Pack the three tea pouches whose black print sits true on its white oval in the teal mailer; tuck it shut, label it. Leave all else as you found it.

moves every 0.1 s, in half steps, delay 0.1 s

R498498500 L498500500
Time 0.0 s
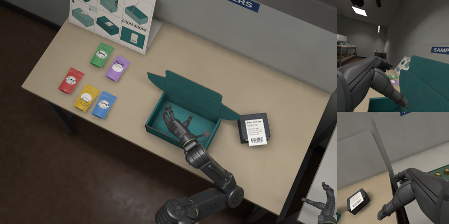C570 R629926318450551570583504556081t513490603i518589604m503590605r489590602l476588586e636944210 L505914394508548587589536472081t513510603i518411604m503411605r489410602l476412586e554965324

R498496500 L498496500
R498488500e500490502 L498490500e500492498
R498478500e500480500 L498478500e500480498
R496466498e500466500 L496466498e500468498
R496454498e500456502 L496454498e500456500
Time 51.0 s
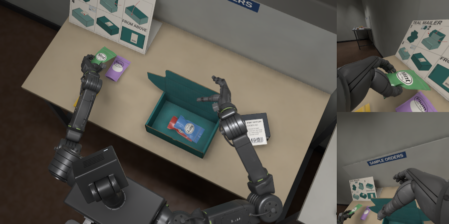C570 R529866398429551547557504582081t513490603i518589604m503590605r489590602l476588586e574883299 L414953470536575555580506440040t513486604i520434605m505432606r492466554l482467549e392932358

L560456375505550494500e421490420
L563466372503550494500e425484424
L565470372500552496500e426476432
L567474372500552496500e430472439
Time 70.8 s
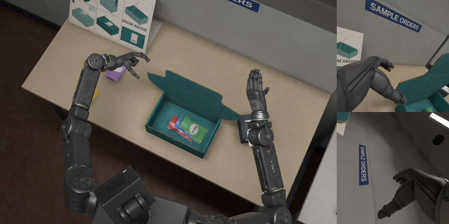C570 R577876410542515589439431540081t513491603i518588604m503589605r489589602l476588586e586907291 L467924447577550460454500411074t512504604i520418605m505418606r492466555l482467550e408901371

R517540496479498546500t500501501i500499501m500498500r500499500l500499501
R515540493479498546500l500498501
R513540493479498546500t500502501i500498501m500498500r500498500l500497502
R511538493479498546500l500499500
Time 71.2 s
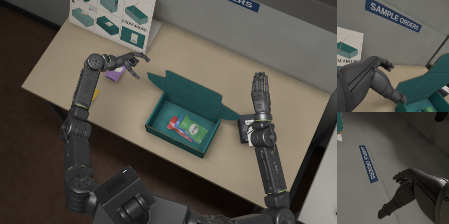C570 R580884409533538587460422549081t513491604i518587605m503587605r490588602l477585587e588905289 L467924447577550460454500411074t512504604i520418605m505418606r492466555l482467550e408901371

R511538493479498546500t500502500i500498500m500498500r500498500l500501500
R509538491479498546500t500505501i500497501l500501500
R507538491479498546500t500502500i500499500m500498500r500498500l500501499
R505538488479498546500t500504501i500498500r500498500l500498501
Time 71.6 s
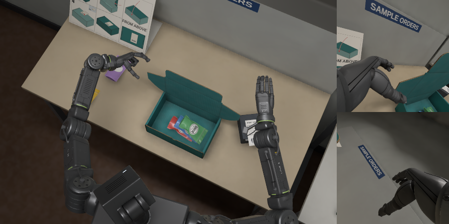C570 R582891408520554582480421557077t513495605i518585606m503585605r490586602l476586587e590902287 L467924447577550460454500411074t512504604i520418605m505418606r492466555l482467550e408901371

R503536488479498546500t500510502i500494501m500497500r500497500l500497502
R501536486480498544500t500501500i500501499m500497500
R499536486480498544500t500500499m500496500r500496500l500498501
R500534484479498546500i500505498
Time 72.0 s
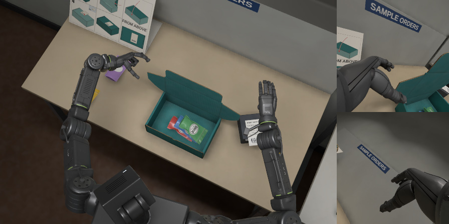C570 R582898406503566575499425566067t513500606i517578607m503582605r490583602l477582589e592899285 L467924447577550460454500411074t512504604i520418605m505418606r492466555l482467550e408901371

R498534484479498546500t500501499i500501498m500496500r500496500l500497501
R496534482479498546500t500503500i500503499m500498500
R492534481479498546500t500513501i500499500m500496500r500498500l500498501e515472493
R492534481479498546500t500503500i500501499r500497500
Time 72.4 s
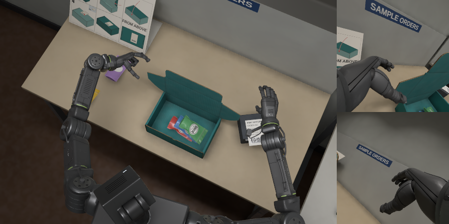C570 R581904404484573567517435574066t513501605i517580606m503578605r490578602l477579590e594896283 L467924447577550460454500411074t512504604i520418605m505418606r492466555l482467550e408901371

R490534479479498546500t500502499i500496499m500495500r500495500l500496502
R490534479479500546500t500498499i500496499m500499500r500497500l500498501
R488532479481500546500t500509500i500498501m500496500r500497500l500497501
R488534479479500546500t500502500i500499500m500498500l500497500
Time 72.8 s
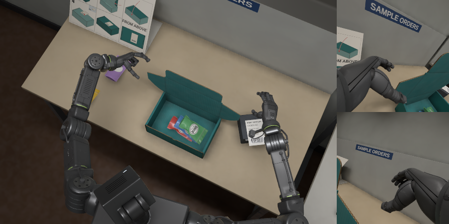C570 R579910401464573558531451581057t513506604i517576606m503575605r490574602l477576591e596892282 L467924447577550460454500411074t512504604i520418605m505418606r492466555l482467550e408901371

R486534479479498546500t500504500i500494499m500495500r500495500l500495500
R486534479480498544500i500493499m500495500r500495500l500495500
R486534479482498544500t500504500i500491500m500495500r500495500l500495500
R486534479481498546500i500495500m500495500r500496500
